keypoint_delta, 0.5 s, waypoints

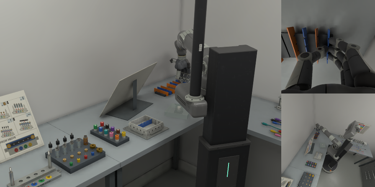R 310 936 2596, 8 99 9, 67 -12 73, 0, tips 0 -11 175, 30 9 178, 0 9 178, -30 9 178. Camera 976, 0 37 93, 100 -1 0

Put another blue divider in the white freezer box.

R494444469500500501498500503t500514493i500492497m500492497r500492497
